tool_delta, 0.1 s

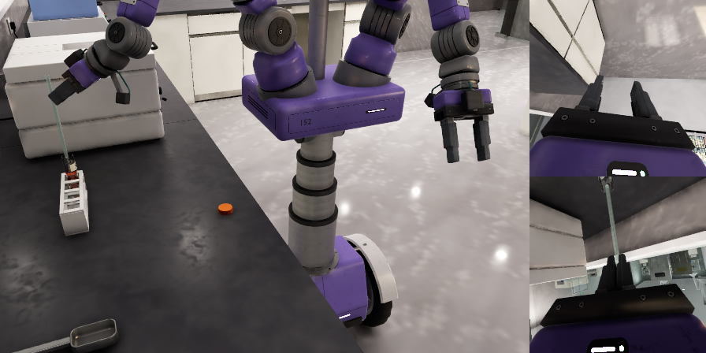R -460 324 948, -82 57 9, -11 0 -99, 6. L 387 384 763, 7 82 -57, 99 -1 10, 50. Camera 588, 0 49 87, 100 1 0

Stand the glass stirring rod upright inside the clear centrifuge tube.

R519500513500500500498 L500500500
